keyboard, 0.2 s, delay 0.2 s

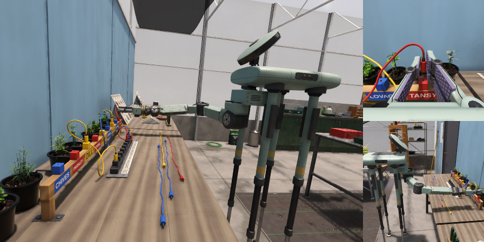R -431 171 1345, -99 3 -11, -11 0 99, 12. Base. Camera 1174, 1 16 99, 100 -8 0

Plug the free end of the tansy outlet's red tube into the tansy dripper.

> x12
